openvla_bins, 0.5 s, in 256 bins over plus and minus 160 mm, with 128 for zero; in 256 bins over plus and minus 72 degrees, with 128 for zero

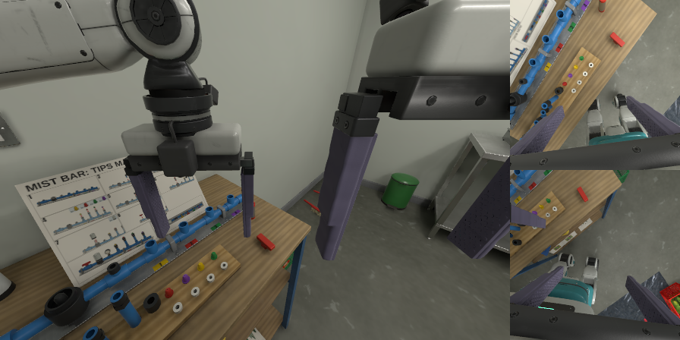R 138 68 163, 0 88 47, 100 -1 1, 128. L -83 95 281, 0 88 47, 100 -1 1, 128. Base. Head -1 28. Camera 495, 0 -88 -48

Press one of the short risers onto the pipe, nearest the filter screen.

127 128 128 128 128 128 255 127 128 128 128 128 128 255 127 128 144 128 128
